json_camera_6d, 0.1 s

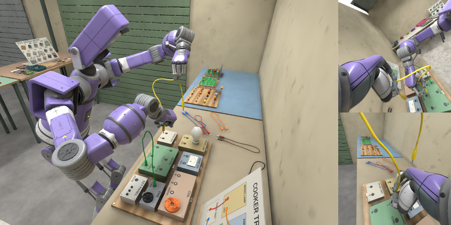R -24 63 889, -15 66 74, 89 -24 39, 0, tips 17 36 106, 21 53 108, 7 45 63, -10 42 56. L 33 -133 824, -2 96 26, 19 -26 95, 0, tips 17 -35 106, 20 -48 107, 7 -45 63, -10 -43 56. Base. Camera 694, 1 -86 -50
{"right": {"position": [-0.024, 0.063, 0.889], "rotation": [-0.432, -0.716, 0.548, 0.889, -0.237, 0.391], "gripper": 0.000, "thumb": [0.017, 0.036, 0.106], "index": [0.021, 0.053, 0.108], "middle": [0.007, 0.045, 0.063], "ring": [-0.010, 0.042, 0.056]}, "left": {"position": [0.033, -0.133, 0.824], "rotation": [-0.982, -0.070, 0.173, 0.186, -0.256, 0.949], "gripper": 0.000, "thumb": [0.017, -0.035, 0.106], "index": [0.020, -0.048, 0.107], "middle": [0.007, -0.045, 0.063], "ring": [-0.010, -0.043, 0.056]}, "base": [0.000, 0.000, 0.000]}

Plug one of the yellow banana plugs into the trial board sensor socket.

{"right": {"position": [-0.049, 0.065, 0.842], "rotation": [-0.334, -0.733, 0.592, 0.935, -0.181, 0.304], "gripper": 0.001, "thumb": [0.019, 0.047, 0.101], "index": [0.021, 0.043, 0.101], "middle": [0.007, 0.045, 0.062], "ring": [-0.010, 0.043, 0.056]}, "left": {"position": [0.025, -0.104, 0.837], "rotation": [-0.965, -0.106, 0.240, 0.258, -0.222, 0.940], "gripper": 0.000, "thumb": [0.019, -0.042, 0.101], "index": [0.021, -0.039, 0.101], "middle": [0.007, -0.045, 0.063], "ring": [-0.010, -0.042, 0.056]}, "base": [0.000, 0.000, 0.000]}
